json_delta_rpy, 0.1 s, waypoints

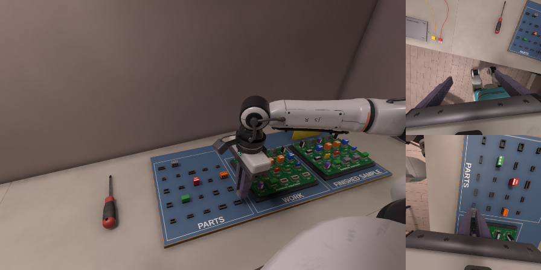R 341 -400 64, 0 0 -100, 91 -41 0, 13. L 350 130 394, 0 0 -100, 0 -100 0, 128. Base. Head -42 34. Camera 135 -60 525, 61 -56 -57, -68 -74 0

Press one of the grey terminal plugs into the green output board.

{"right": {"position": {"x": -35.8, "y": -100.0, "z": 36.1}, "rotation": {"roll": 0.1, "pitch": -0.1, "yaw": -0.3}, "grip": 0.00}, "left": {"position": {"x": -0.8, "y": 0.2, "z": 0.6}}, "base": {"forward": 0.0, "left": -0.1, "turn_left": 0.0}, "head": {"pan": 0.1, "tilt": 0.0}}
